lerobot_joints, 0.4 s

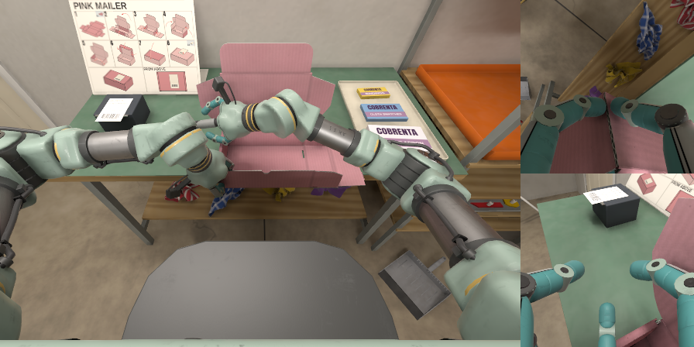R joints 63 17 -68 98 -137 48 -62, 566 147 132, 38 82 -43, 70 -56 -45, 52, tips 0 -34 146, 29 17 146, -29 17 147. L joints 74 37 -84 126 -153 103 126, 458 105 28, 31 -14 -94, 34 94 -3, 9, tips 0 13 145, 10 -5 144, -11 -7 146. Torso joints 256. Base. Head 0 52. Camera 101 1 524, 61 0 -79, 0 -100 0
{"right_j1.pos": 63.2, "right_j2.pos": 17.1, "right_j3.pos": -67.6, "right_j4.pos": 98.0, "right_j5.pos": -137.0, "right_j6.pos": 48.5, "right_j7.pos": -62.3, "right_grip.pos": 36, "right_thumb_x.pos": 0.0, "right_thumb_y.pos": -33.9, "right_thumb_z.pos": 146.1, "right_index_x.pos": 29.2, "right_index_y.pos": 17.1, "right_index_z.pos": 146.3, "right_middle_x.pos": -29.4, "right_middle_y.pos": 16.9, "right_middle_z.pos": 146.6, "left_j1.pos": 73.9, "left_j2.pos": 37.1, "left_j3.pos": -84.1, "left_j4.pos": 125.6, "left_j5.pos": -152.9, "left_j6.pos": 102.9, "left_j7.pos": 125.8, "left_grip.pos": 6, "left_thumb_x.pos": 0.0, "left_thumb_y.pos": 12.7, "left_thumb_z.pos": 145.0, "left_index_x.pos": 9.7, "left_index_y.pos": -4.8, "left_index_z.pos": 144.5, "left_middle_x.pos": -11.3, "left_middle_y.pos": -7.2, "left_middle_z.pos": 145.5, "t1.pos": 256.2, "forward.pos": 0.0, "left.pos": 0.0, "turn_left.pos": 0.0, "pan.pos": 0.0, "tilt.pos": 52.0}

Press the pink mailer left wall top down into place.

{"right_j1.pos": 60.9, "right_j2.pos": 17.4, "right_j3.pos": -68.4, "right_j4.pos": 96.0, "right_j5.pos": -135.0, "right_j6.pos": 45.2, "right_j7.pos": -65.1, "right_grip.pos": 36, "right_thumb_x.pos": 0.0, "right_thumb_y.pos": -34.0, "right_thumb_z.pos": 146.1, "right_index_x.pos": 28.8, "right_index_y.pos": 16.3, "right_index_z.pos": 146.2, "right_middle_x.pos": -28.7, "right_middle_y.pos": 16.3, "right_middle_z.pos": 146.5, "left_j1.pos": 73.8, "left_j2.pos": 37.1, "left_j3.pos": -84.1, "left_j4.pos": 125.3, "left_j5.pos": -152.8, "left_j6.pos": 102.8, "left_j7.pos": 125.6, "left_grip.pos": 0, "left_thumb_x.pos": 0.5, "left_thumb_y.pos": 8.5, "left_thumb_z.pos": 143.2, "left_index_x.pos": 6.5, "left_index_y.pos": -1.9, "left_index_z.pos": 142.7, "left_middle_x.pos": -8.4, "left_middle_y.pos": -4.7, "left_middle_z.pos": 143.9, "t1.pos": 256.2, "forward.pos": 0.0, "left.pos": 0.0, "turn_left.pos": 0.0, "pan.pos": 0.0, "tilt.pos": 52.0}
